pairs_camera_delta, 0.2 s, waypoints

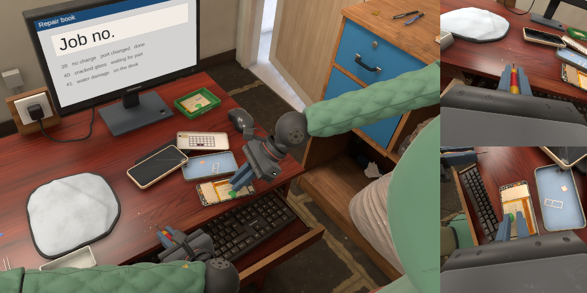R 40 97 1023, -66 66 36, -33 -68 66, 13. L -127 205 921, -59 -27 76, 79 -42 46, 13. Base. Camera 824, 4 -70 -71

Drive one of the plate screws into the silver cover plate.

R: position x=+0 y=+0 z=+0 rotation rx=+0.1 ry=-0.4 rz=-0.6 | L: position x=-1 y=-1 z=+0 grip=-13 | base forward=+0 left=+0 turn_left=+0.0
